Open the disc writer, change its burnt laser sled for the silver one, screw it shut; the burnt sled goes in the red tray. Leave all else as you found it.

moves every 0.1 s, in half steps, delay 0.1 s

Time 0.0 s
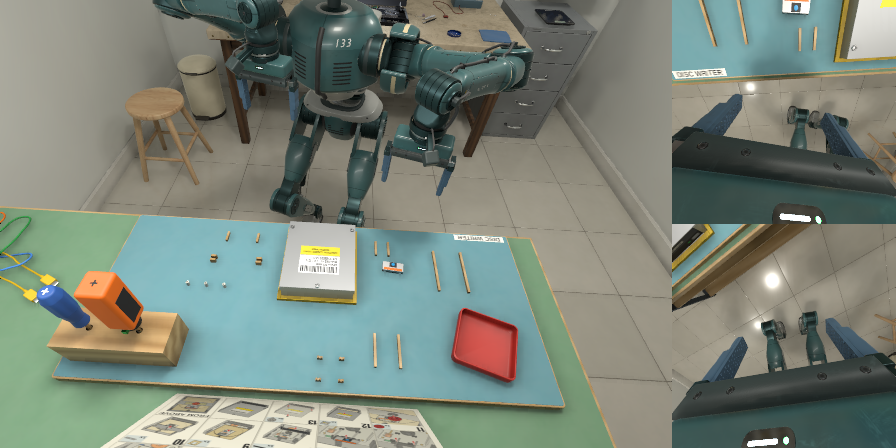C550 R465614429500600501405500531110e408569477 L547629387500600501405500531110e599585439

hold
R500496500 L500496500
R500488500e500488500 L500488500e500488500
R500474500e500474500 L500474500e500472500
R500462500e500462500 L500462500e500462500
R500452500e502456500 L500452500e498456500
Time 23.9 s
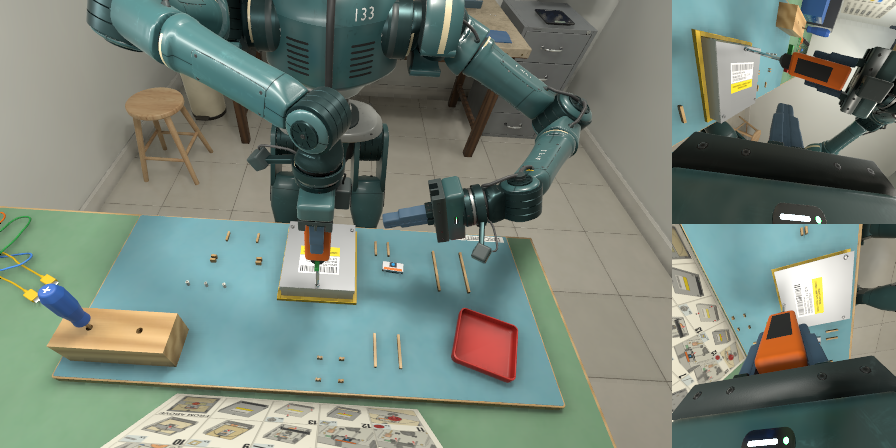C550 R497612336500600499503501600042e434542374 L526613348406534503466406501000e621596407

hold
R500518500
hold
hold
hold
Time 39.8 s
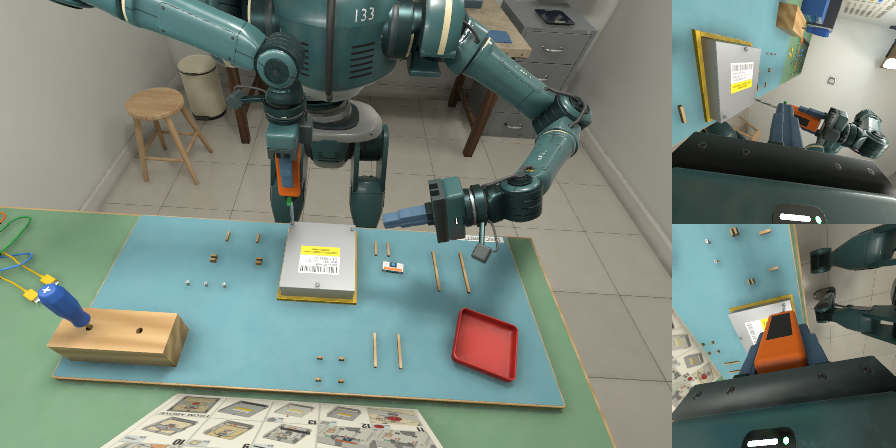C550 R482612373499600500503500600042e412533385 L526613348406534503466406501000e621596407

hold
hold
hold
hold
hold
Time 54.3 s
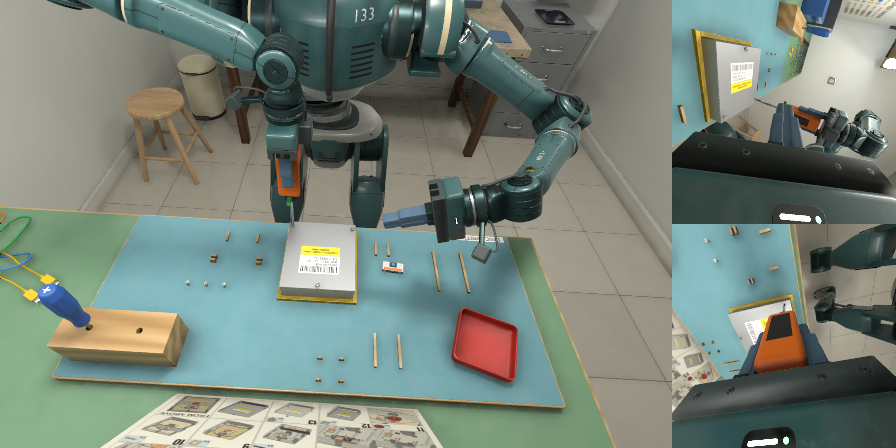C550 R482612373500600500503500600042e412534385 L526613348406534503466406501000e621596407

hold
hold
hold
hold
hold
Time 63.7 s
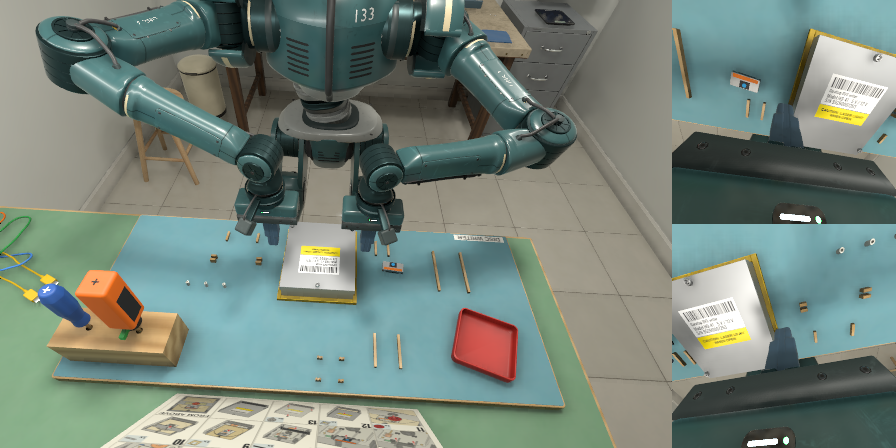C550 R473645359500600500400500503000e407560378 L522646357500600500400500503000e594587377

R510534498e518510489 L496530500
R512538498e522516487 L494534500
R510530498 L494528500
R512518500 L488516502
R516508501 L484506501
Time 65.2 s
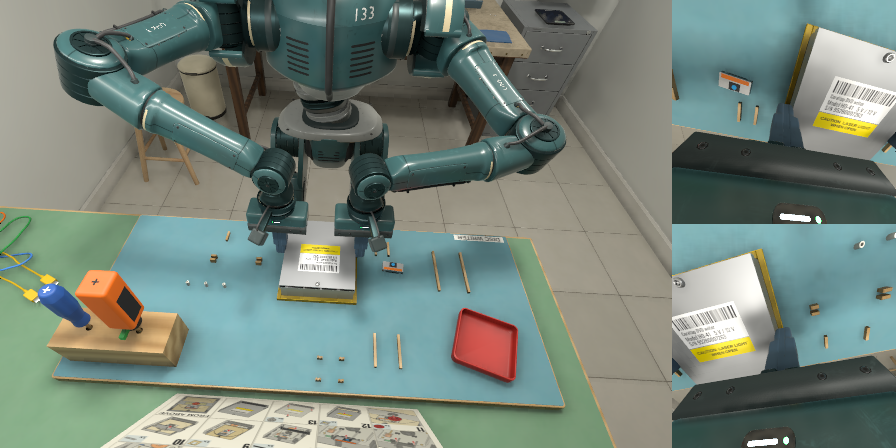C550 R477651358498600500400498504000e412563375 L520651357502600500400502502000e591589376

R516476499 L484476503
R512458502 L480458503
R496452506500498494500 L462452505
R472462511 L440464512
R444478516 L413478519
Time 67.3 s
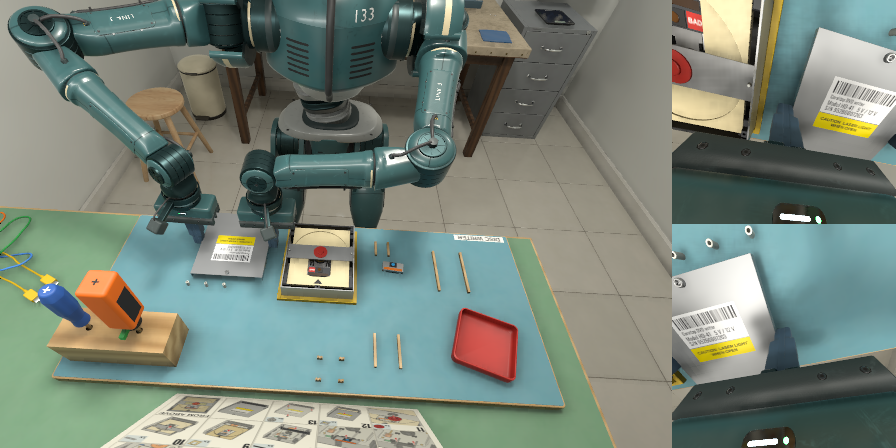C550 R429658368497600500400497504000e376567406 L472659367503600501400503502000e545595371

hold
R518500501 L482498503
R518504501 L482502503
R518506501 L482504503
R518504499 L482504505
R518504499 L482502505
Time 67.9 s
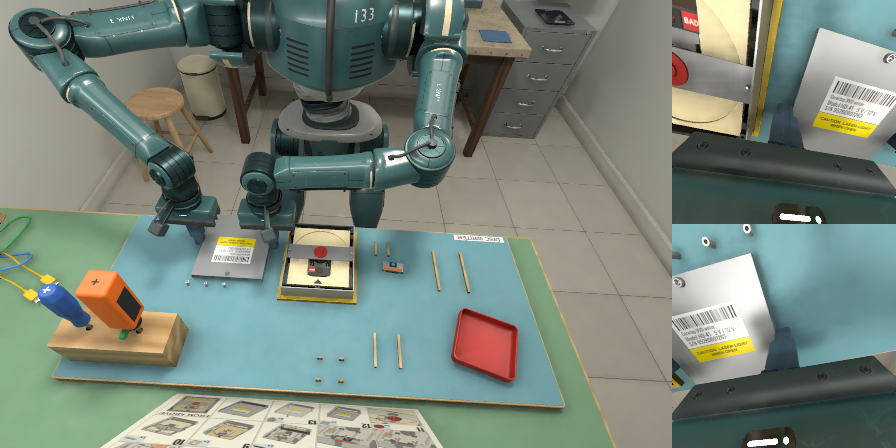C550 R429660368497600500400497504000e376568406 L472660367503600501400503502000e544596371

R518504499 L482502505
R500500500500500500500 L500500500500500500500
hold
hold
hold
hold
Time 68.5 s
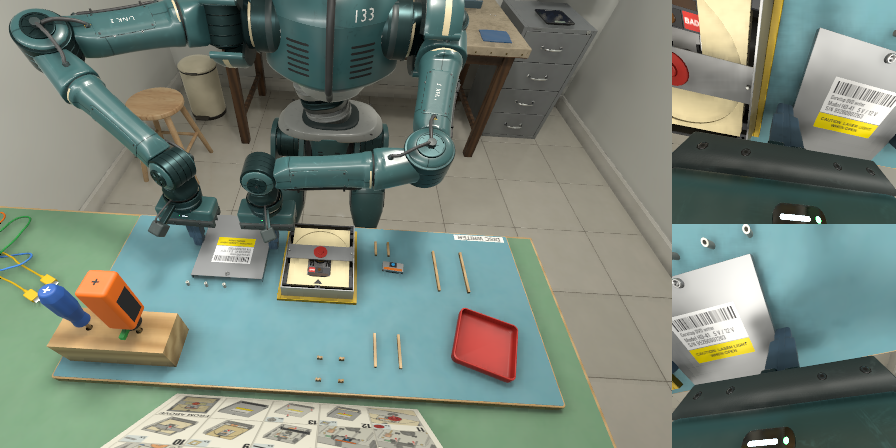C550 R429660368496600500400496504000e377568405 L472660367503600500400503502000e544596371

hold
R490500500e492508512 L512500500
R478494501e483512527 L522494499
R476460503 L522460497
R490426498500500500523 L514426498500496500540
R521426479500500498500 L516428493500472502540
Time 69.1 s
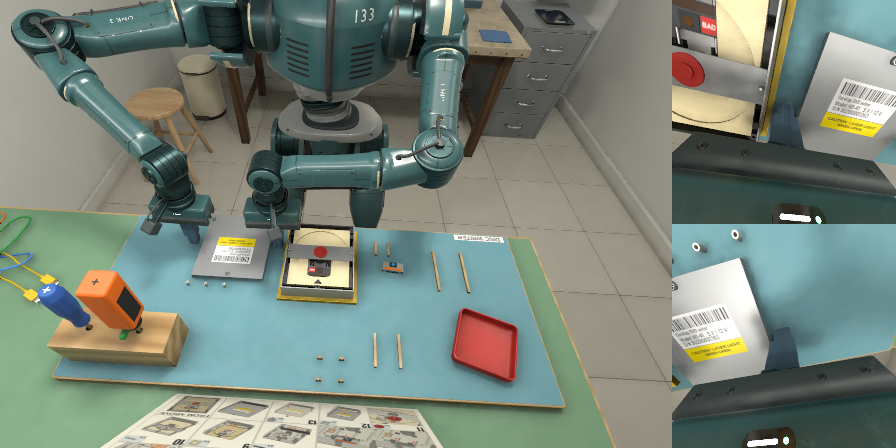C550 R425657368497600500400497504000e374569410 L475657366503600500400503502000e548594370

R547446460 L522452489500448504540
R555462454502498496500 L527472483500432504537
R549470462 L529478483500428504500
R535478475 L536488485500426502500
R521488483500500498500 L540498487502426500500
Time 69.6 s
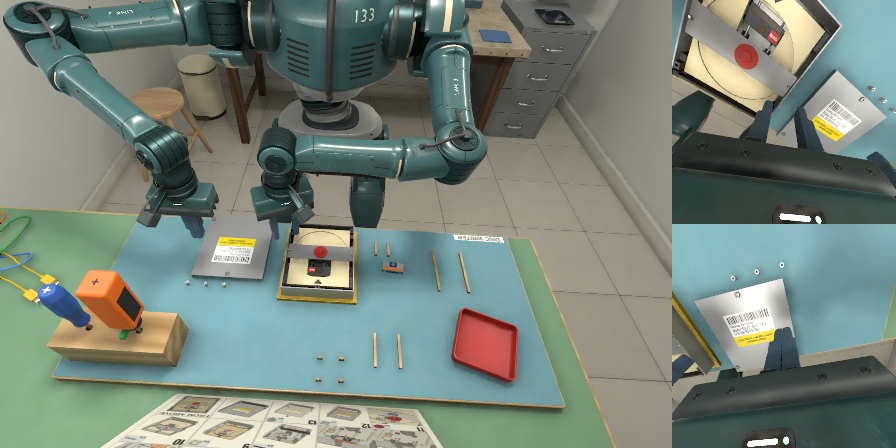C550 R434643360500600500400500503000e378564403 L480645364500600500407500464032e556590368

R510494492 L542504487502426500500e538520507
L542502487500426500500
R500500500 L544502485500426500500
L542502485502428500500
L536502489502436500500
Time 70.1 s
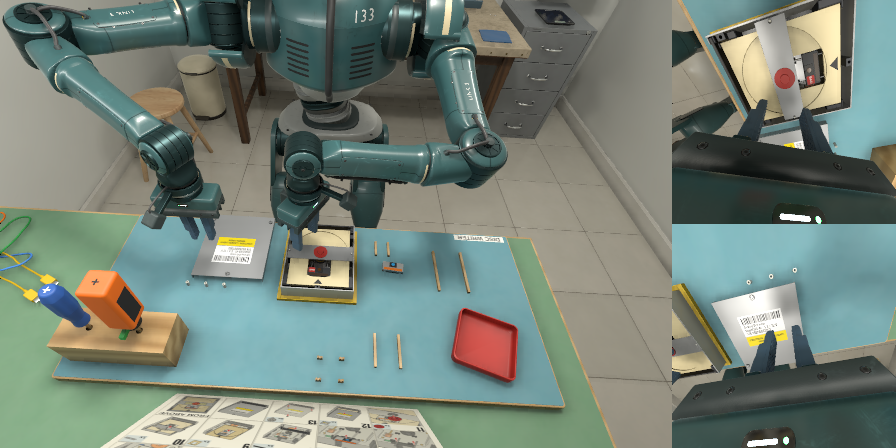C550 R438641357501600500400501503023e380564400 L492644360500600500456500410046e566594370

L530502491500448500500
L520502493500464500500
L512502496500478500500
L506500498500490500500
hold
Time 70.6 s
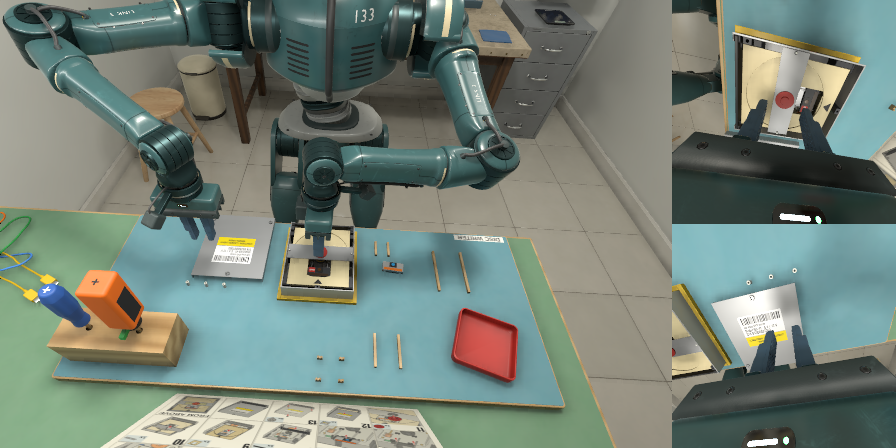C550 R438641357501600500400501503023e380564400 L498645358500600500496500400046e572596371

hold
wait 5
R500502498
hold
hold
hold
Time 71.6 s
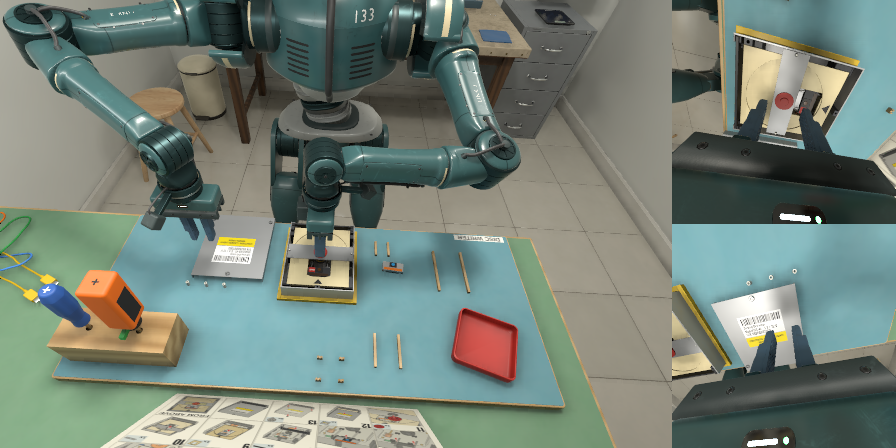C550 R438641357501600500400501503023e380564400 L499644358500600500497500400046e572596371

L500520500
L500538498
L500542500
L498534500
L500520500
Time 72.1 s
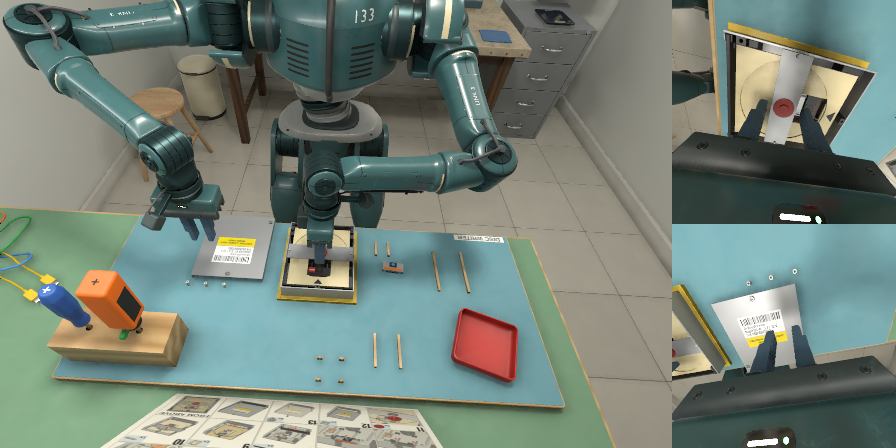C550 R438641357501600500400501503023e380564400 L498651358500600500497500400046e572598372

hold
hold
L500500500500500500460
L500500500500500500460
L500500500500500500460
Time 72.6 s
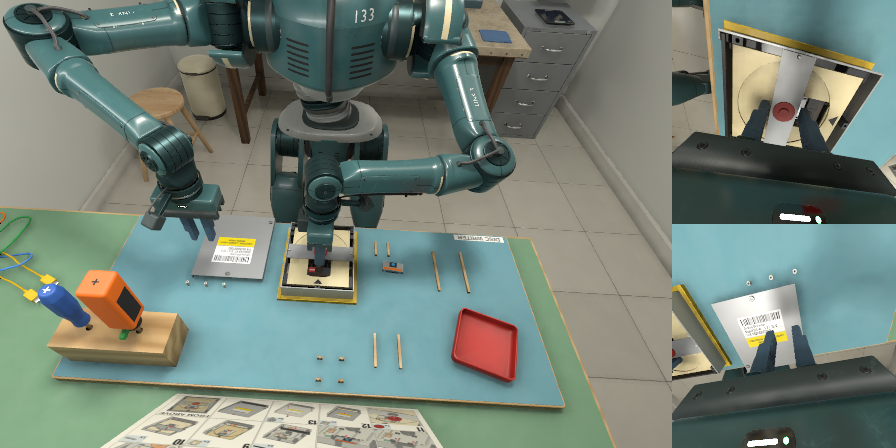C550 R438641357501600500400501503023e380564400 L499653358500600500497500400037e572599373

hold
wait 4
L500492500
L500486500
L500478500
L504474500
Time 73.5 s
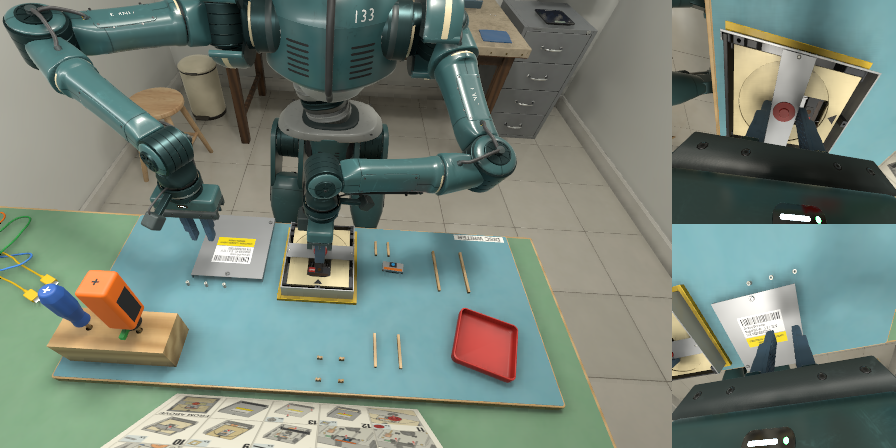C550 R438641357501600500400501503023e380564400 L498652358500600500497500400035e572599373

L522468499
L546468501
L576480500
L596492501
L606500501
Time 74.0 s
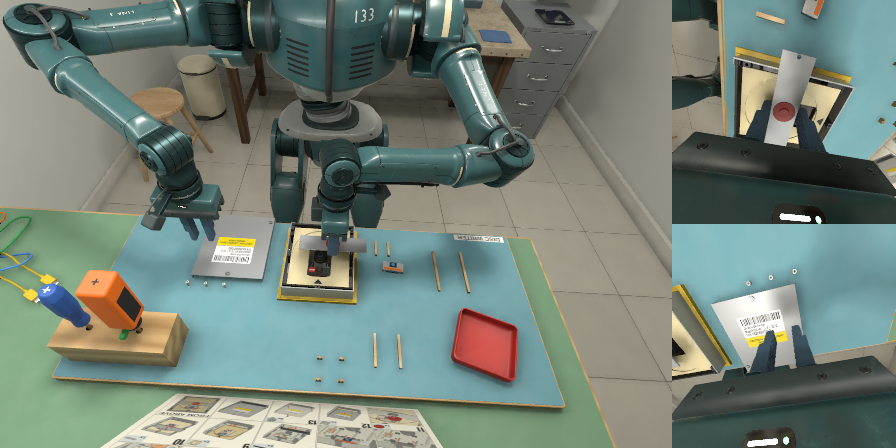C550 R438641357501600500400501503023e380564400 L507645358499600500497500400035e581595374

R504498500 L606502501
R526500499 L604502501500500498500
R554502496e531492461 L604500501
R580502493e550494442 L606500501
R598502491e564492434 L608500499
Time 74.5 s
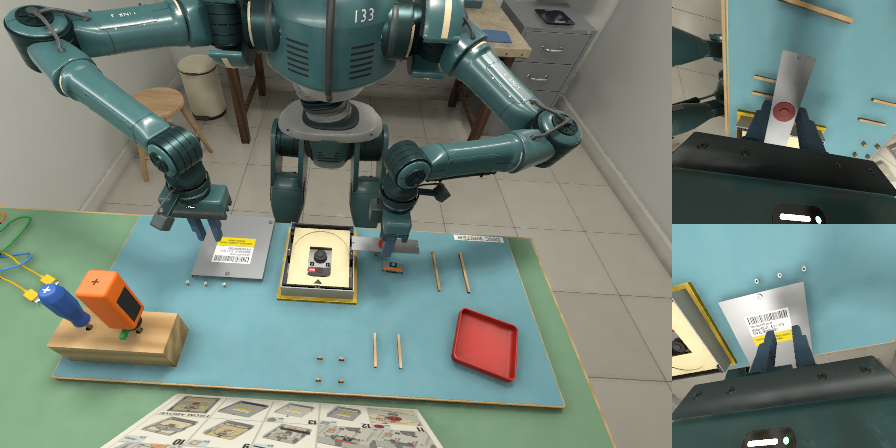C550 R443641357501600500400501503023e383563396 L535645358500600500497500400035e605592386

R606502493 L606502501
R606502491 L604502501
R606502491 L602506501
R606502491 L590514499
R604502491 L560536500
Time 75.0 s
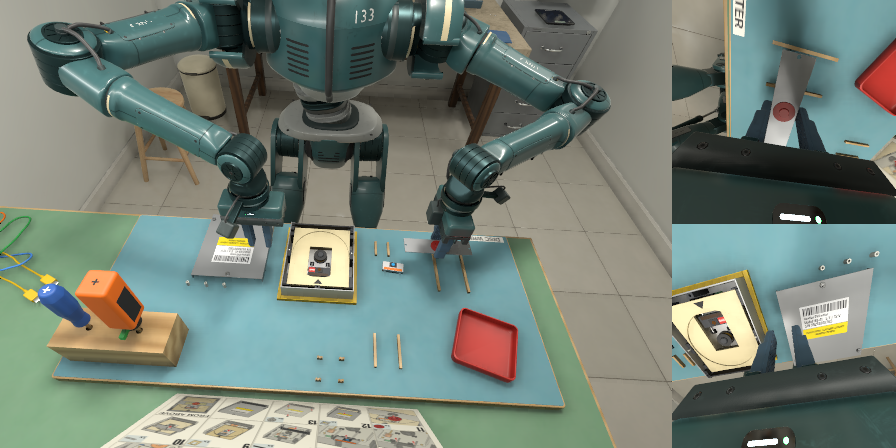C550 R470642355500600501400500503023e403563380 L563645358499600500497500400035e622586404

R598504493 L530556499500500498500
R584506493 L510556500
R568508496 L502544500
R548506496 L500532500
R528504499 L498522500
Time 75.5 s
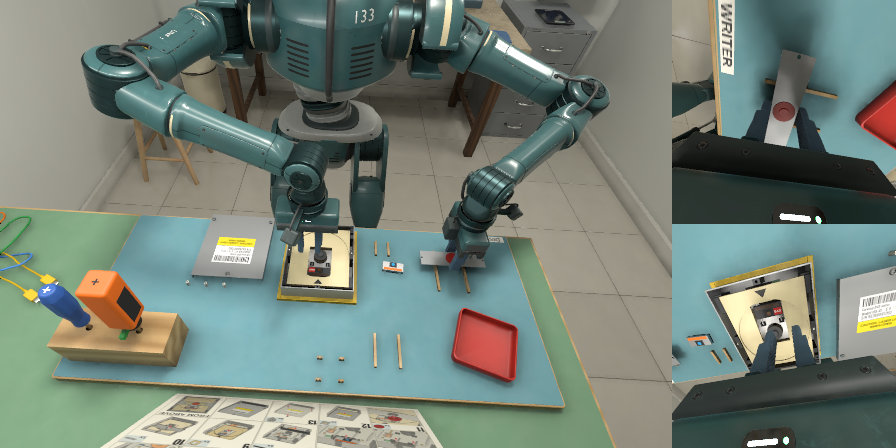C550 R494643353500600501400500503023e424566371 L571657359500600500497500400035e625587409

R512502500 L498510500
L500502500
hold
hold
hold
R500526500 L500502500500500500511
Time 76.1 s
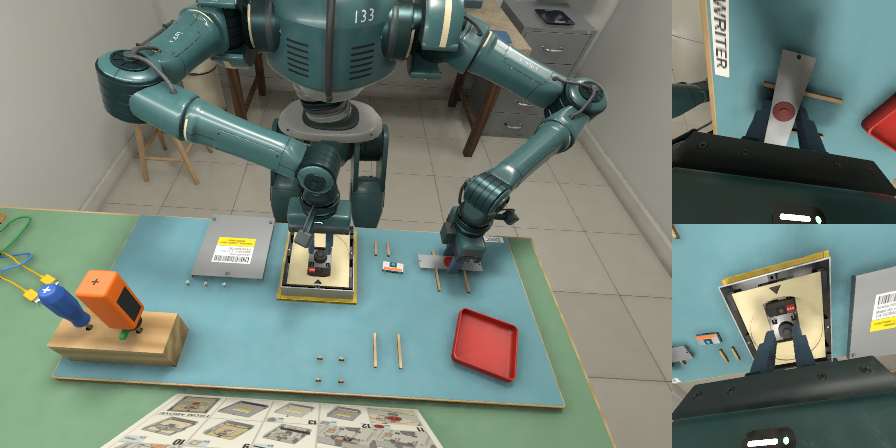C550 R498644353501600500400501503023e427567370 L571660359500600500497500400035e624589409

R500548500e510516498 L500500500
R502550498498500502500e512518496 L500488500
R500536498 L498470500
R500522502500500500500 L490448496
R500508500500500500512 L474434493500500500484
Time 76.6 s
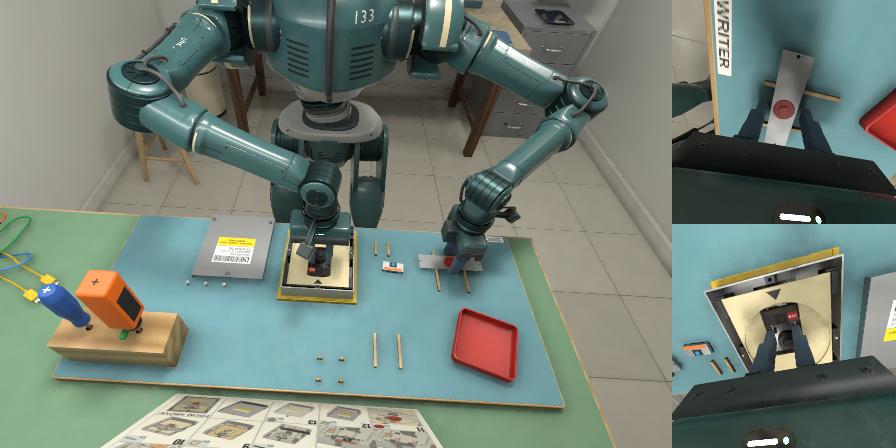C550 R498653353500600500400500503023e430571369 L571657359500600500497500400046e625588409

L441444482
L411464473
L405478469
L417482475
L441488484
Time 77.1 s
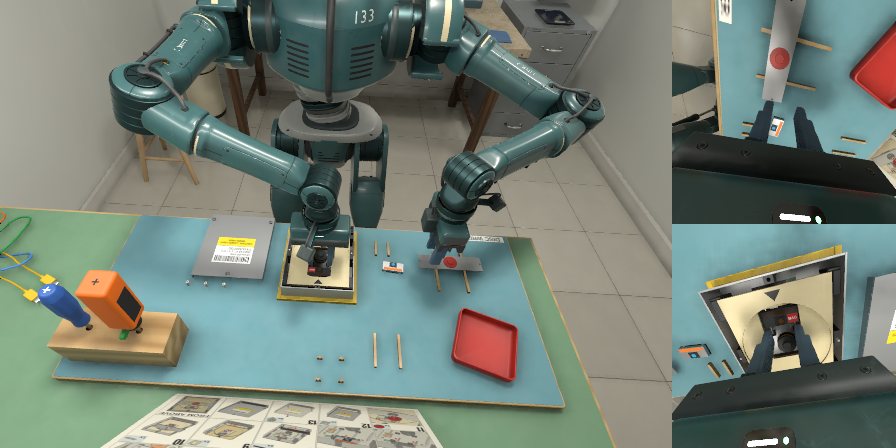C550 R498654353500600500400500503030e430571369 L555645353500600500497500400030e616589396

L466492489
L484496495
hold
hold
hold
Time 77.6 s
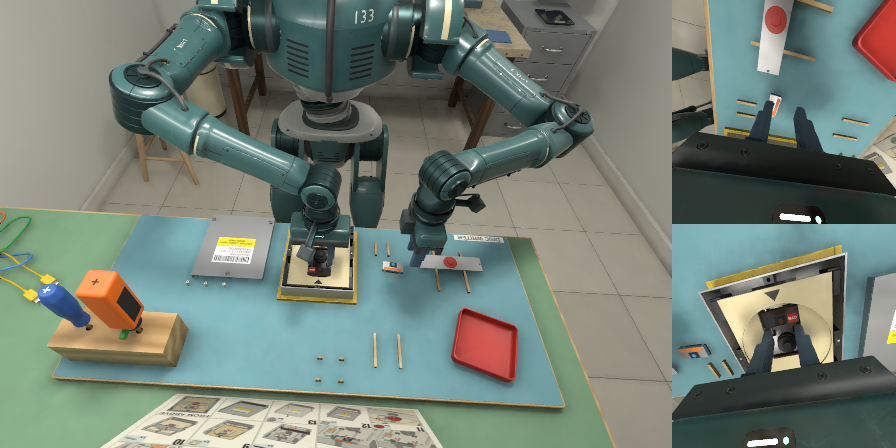C550 R498654353500600500400500503030e430571369 L546643351500600500497500400030e610590390

R500492500
R500484500
R500476500
R496468500
R480460501
R462456503
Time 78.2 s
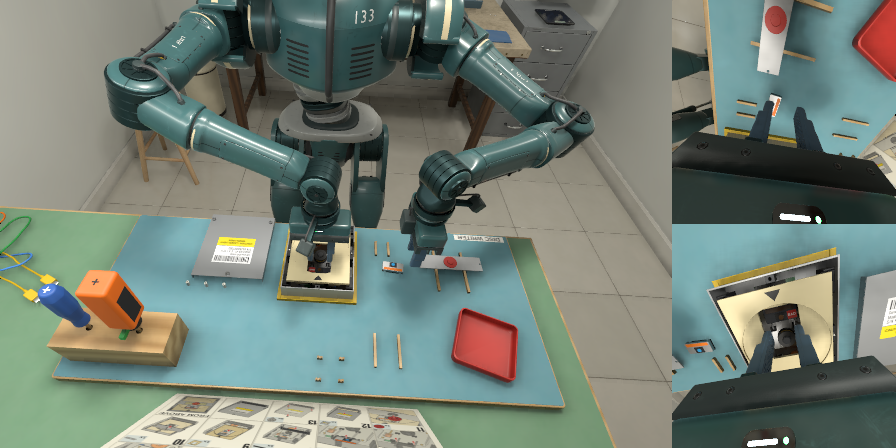C550 R498649353500600500400500503030e429569370 L546643351500600500497500400030e610590390

R432468504
R408486503
R396494503
R396496505 L496500500
R398496505e416488549 L474502499e483496485
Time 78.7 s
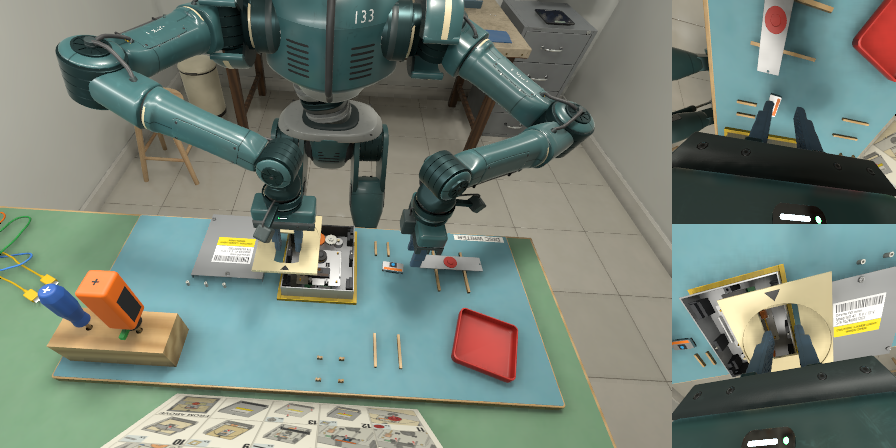C550 R482643353500600500400500503030e411564376 L546643351500600500497500400030e610590390

R398496503e420490553 L446502496e463502469
R400496503e428494554 L418500495
R402498505e432496558 L402500493
R416496505 L394500493
R436496502 L396502493500500502500
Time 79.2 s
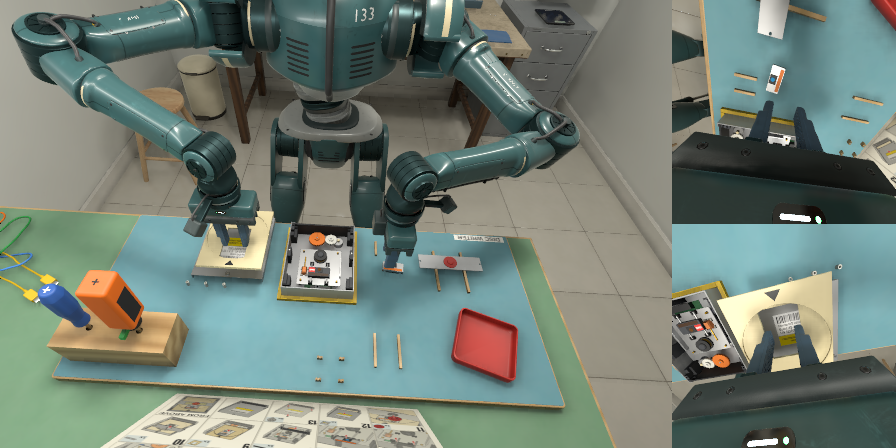C550 R452641354500600500400500503030e390562390 L531643349500600500497500400030e598592381

R456498501 L398502495
R472500501 L402502495
R488500500500500500500 L416506497
L434512498
L456512499500500500500
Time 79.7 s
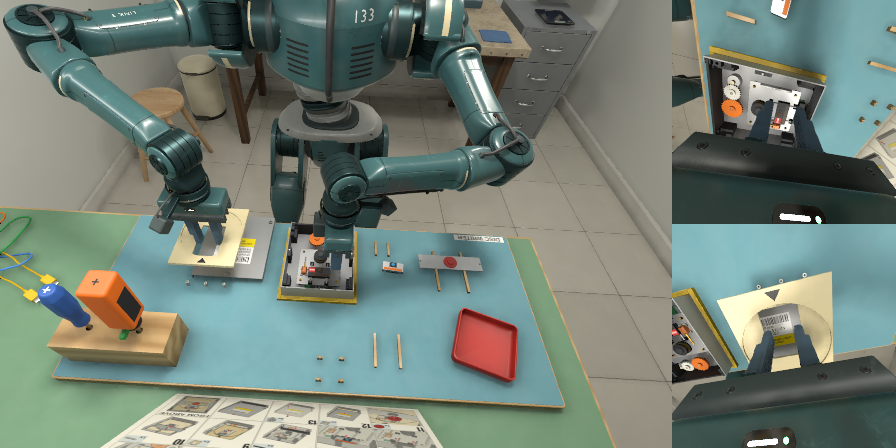C550 R441641355500600500400500503030e383563397 L505644348500600500497500400030e576594372

L472508499
L488504498
L496502500
hold
hold
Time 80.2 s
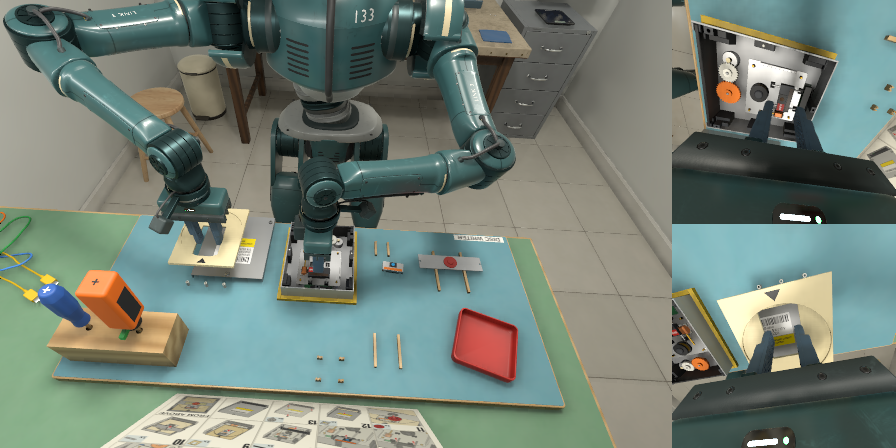C550 R442641355500600500400500503030e383563397 L498646347500600500497500400030e569595371

hold
L500522496
L500544494
L500550496
L500540498
L500522500
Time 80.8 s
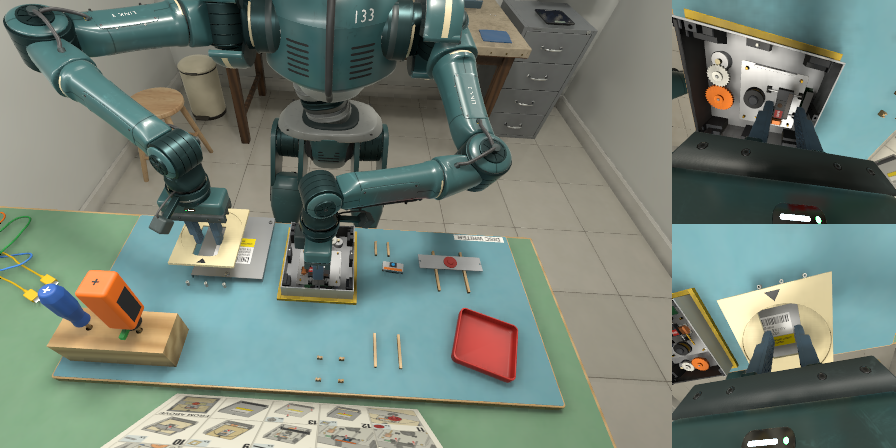C550 R442641355500600500400500503030e383563397 L498653347500600500497500400030e569598371

L500508500
hold
L500500500500500500487
hold
hold
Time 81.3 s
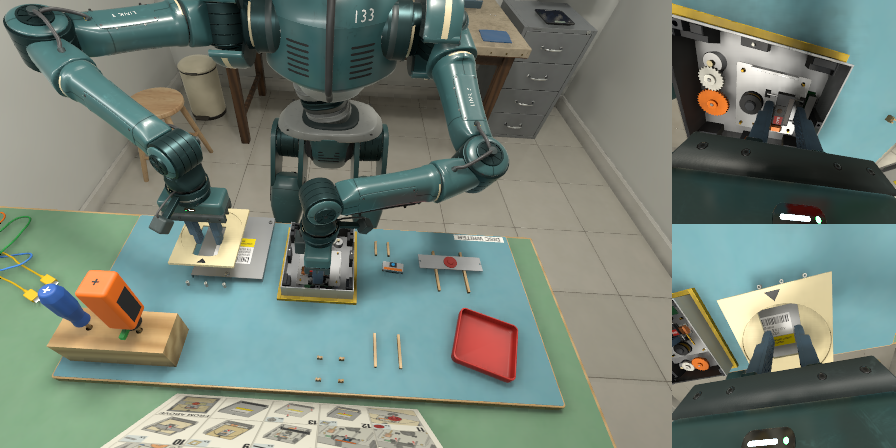C550 R442641355500600500400500503030e383563397 L498656347500600500497500400028e569599372

hold
hold
L500500500500500500494
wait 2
L500492500
L500484502
L500472500
L502464498
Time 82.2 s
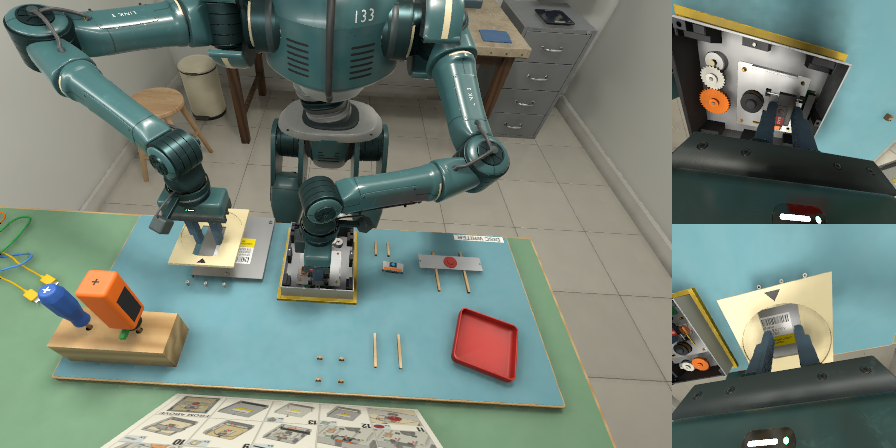C550 R442641355500600500400500503030e383563397 L498654347500600500497500400021e569598372

L516450493
L536446487500502500500
R500498500 L563462472
L587486459500502500500
L599500455
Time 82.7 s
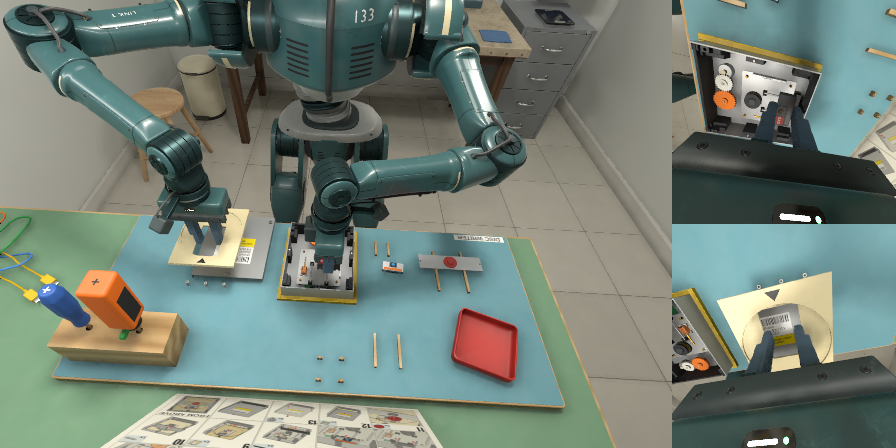C550 R442641355500600500400500503030e383563397 L505643344500600500496500400021e575593371

R500500500 L599500455500502498500
L599500455
L599500455500502500500
L601500455500502500500
L601498455
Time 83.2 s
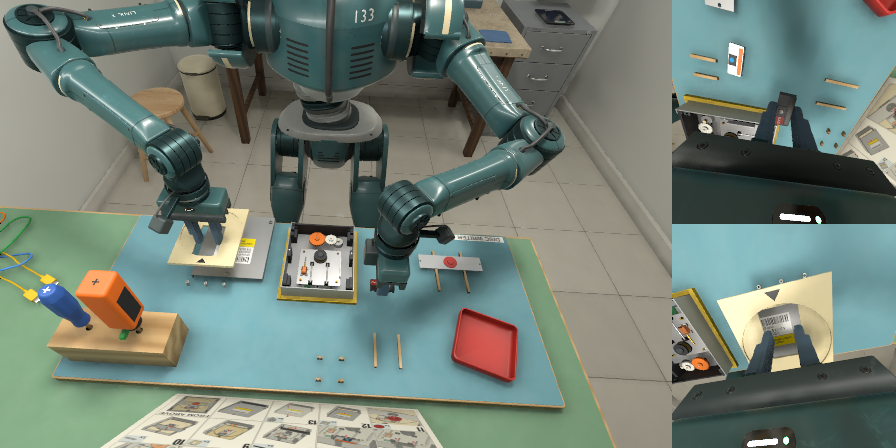C550 R442641355500600500400500503030e383563397 L531643332500600500495500400021e592590376

L599498455498502498500
L599500457
L599500457500502500500
L599498455500502500500
L597498455
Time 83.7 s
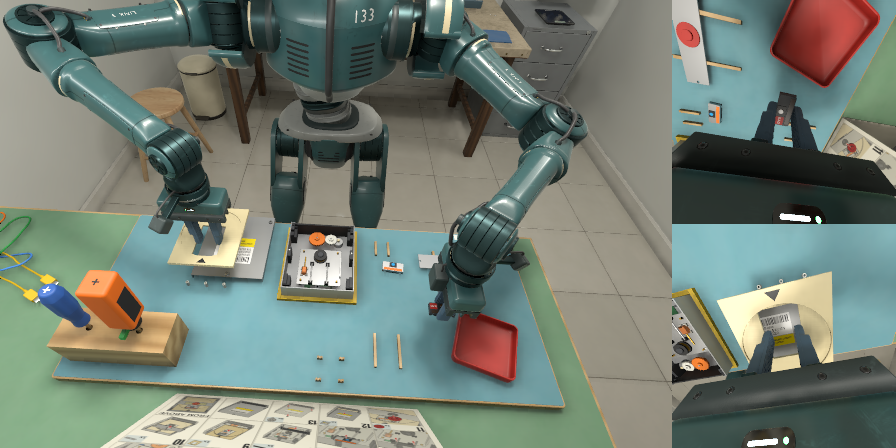C550 R442641355500600500400500503030e383563397 L558643321500600500493500400021e601587381

L591502459
L573512468500502500500
L545522481
L522524489
L508520496
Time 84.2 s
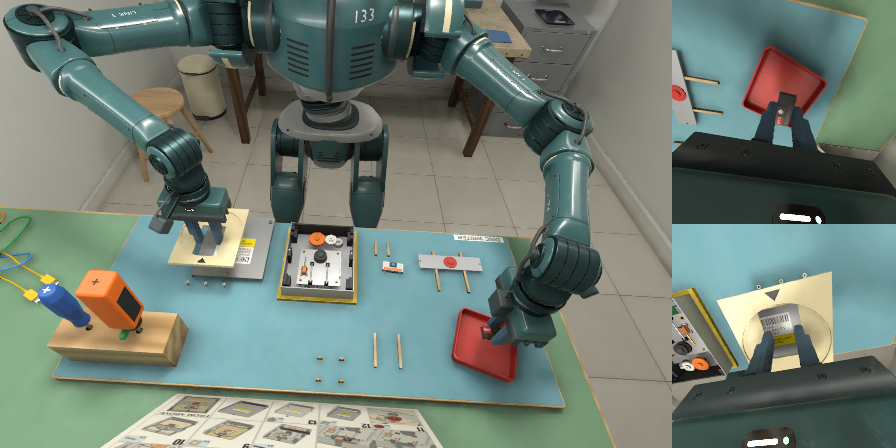C550 R442641355500600500400500503030e383563397 L577645312499600500492500400021e603586382

L502512500
hold
L500500500
hold
hold
L494518506
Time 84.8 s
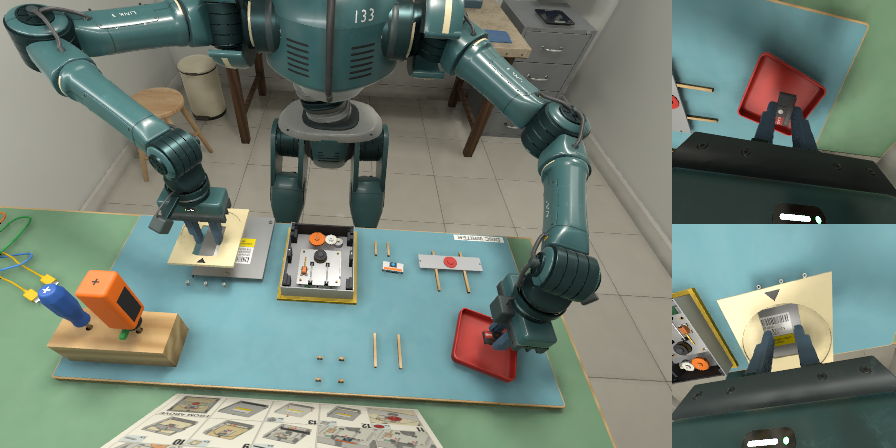C550 R442641355500600500400500503030e383563397 L579648311500600500492500400021e602587382

L488538510
L492546508
L496538502
L500528500
L500518500
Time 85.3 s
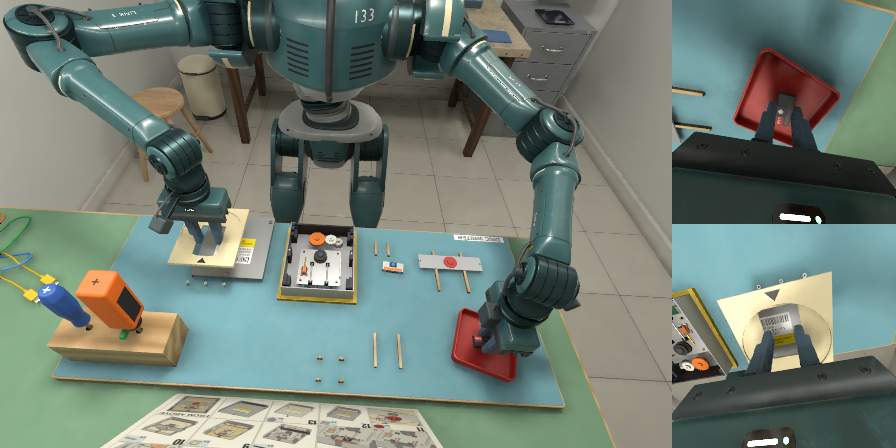C550 R442641355500600500400500503030e383563397 L578657312500600500492500400021e601590383

L500510500
hold
hold
hold
L500500500500500500512
hold
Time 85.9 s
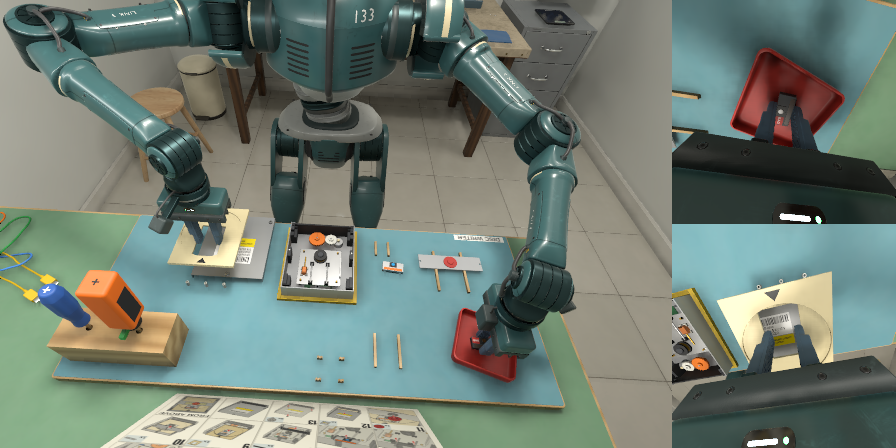C550 R442641355500600500400500503030e383563397 L578659312500600500492500400021e601591383

hold
hold
L500488500
L500468500
L494448506500500500496
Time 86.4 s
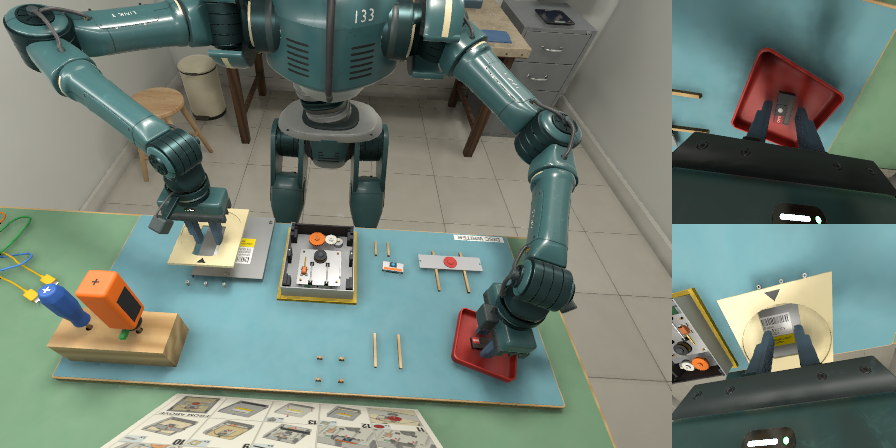C550 R442641355500600500400500503030e383563397 L578657312500600500492500400033e601591383

L481440521
L463452541500502500500
L444476562
L432496576500502500500
L427502580500502500500
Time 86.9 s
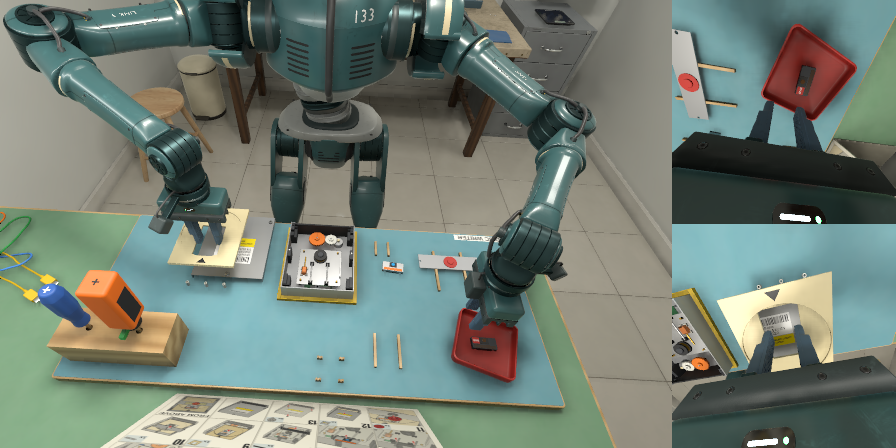C550 R442641355500600500400500503030e383563397 L570646320500600500491500400029e607587386

L427502580502504500500
L427502582
L425500580502502500500
L427500580500502502500
L434504572500504502500
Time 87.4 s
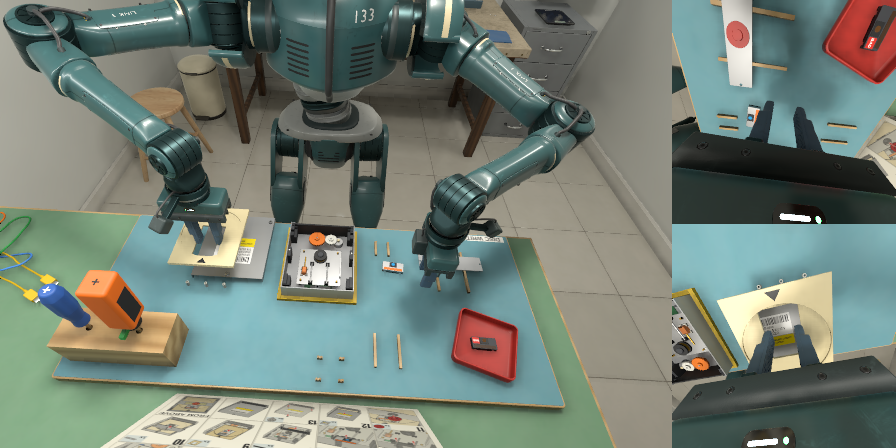C550 R442641355500600500400500503030e383563397 L549646343500600500488500401029e609589389

L448506558
L465510537502502500500
L481514519
L492512506
L498506502
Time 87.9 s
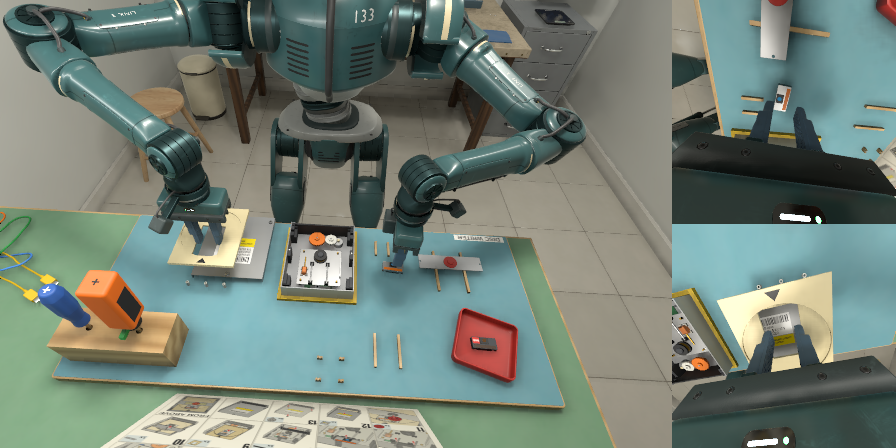C550 R442641355500600500400500503030e383563397 L539648354500600500486500401029e606592387

hold
hold
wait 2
L500524500500498500500
L498548502
L498550502
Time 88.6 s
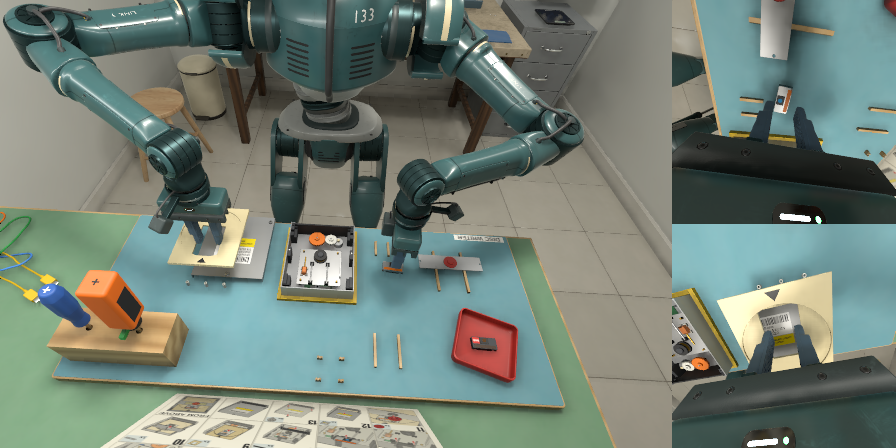C550 R442641355500600500400500503030e383563397 L539652354500600500487500401029e606593388

L498534502
L500522500
L500516500
hold
hold
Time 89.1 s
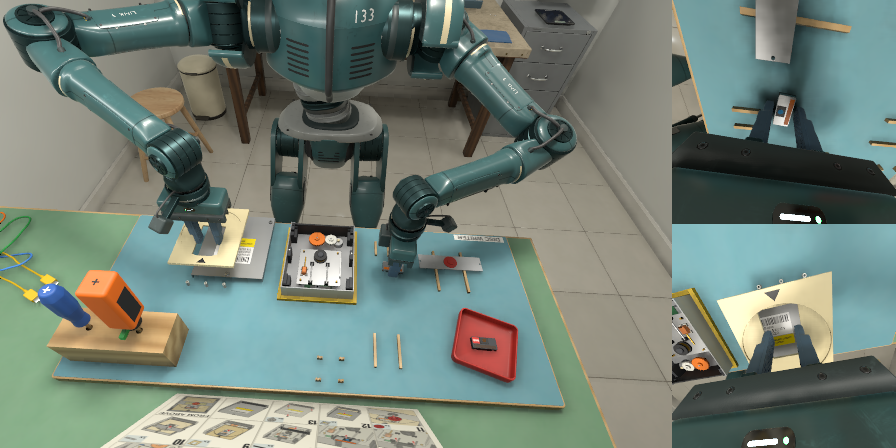C550 R442641355500600500400500503030e383563397 L539660355500600500487500401029e605597389

L500500500
L500500500500500500488
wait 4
L500500500500500500494
hold
hold
L500490500
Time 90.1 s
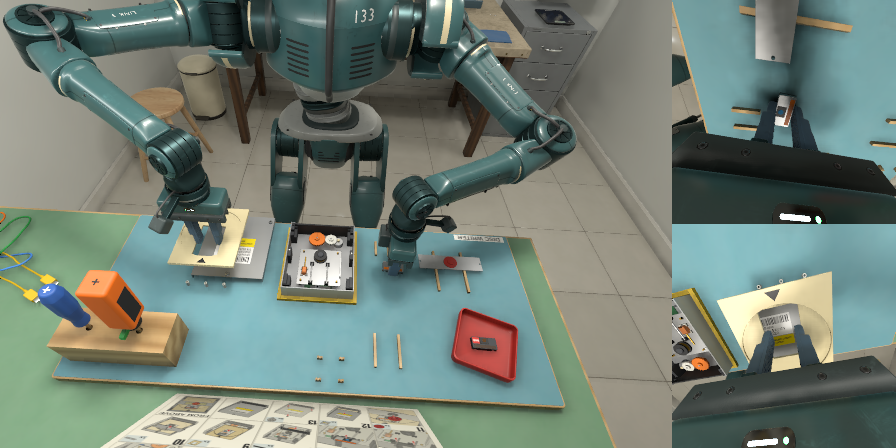C550 R442641355500600500400500503030e383563397 L539660355500600500487500401021e605597389

L498478500
L492458498
L482446497
L460442493500498500500
L442448492500496500500
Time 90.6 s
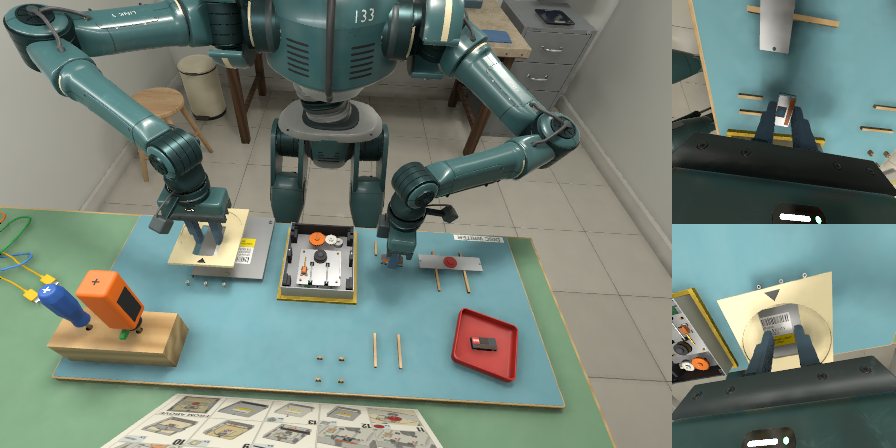C550 R442641355500600500400500503030e383563397 L537652354500600500487500401021e604595387

L422466486500494500500
L407488483500494500500
L399498483500494500500
L399500483500494500500
L405502485500494502500
